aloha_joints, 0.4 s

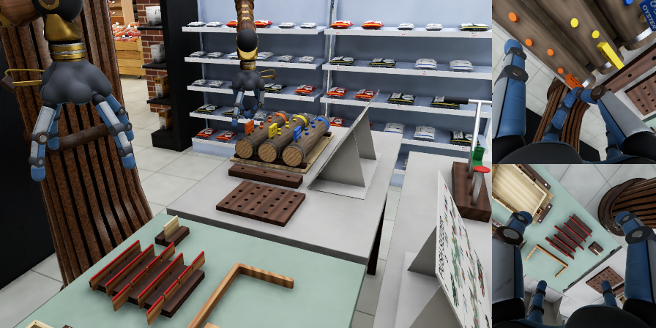R joints 91 60 -102 125 59 -97 -55, 475 -421 339, 0 0 -100, 0 100 0, 195, tips 0 -110 179, 109 0 179, 0 109 179, -109 0 179. L joints 79 78 -137 121 50 -59 -118, 402 384 182, 0 0 -100, 100 6 0, 0, tips 0 7 177, 125 0 173, 1 -7 178, -125 0 172. Torso joints 642. Base. Camera 1100 -882 621, -45 79 -41, 87 48 -2
[1.375, 1.365, -2.394, 2.115, 0.876, -1.038, -2.052, 0.00, 0.000, 0.007, 0.177, 0.125, 0.000, 0.173, 0.001, -0.007, 0.178, -0.125, 0.000, 0.172, 1.594, 1.054, -1.785, 2.177, 1.028, -1.701, -0.966, 1.00, 0.000, -0.110, 0.179, 0.109, 0.000, 0.179, 0.000, 0.109, 0.179, -0.109, 0.000, 0.179, 0.642, 0.000, 0.000, 0.000]

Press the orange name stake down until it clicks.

[1.531, 1.498, -2.444, 2.220, 0.883, -0.969, -2.135, 0.30, 0.000, 0.040, 0.179, 0.142, 0.000, 0.160, 0.000, -0.039, 0.179, -0.145, 0.000, 0.158, 1.595, 1.053, -1.787, 2.177, 1.027, -1.700, -0.967, 1.00, 0.000, -0.110, 0.179, 0.109, 0.000, 0.179, 0.000, 0.109, 0.179, -0.109, 0.000, 0.179, 0.642, 0.000, 0.000, 0.000]
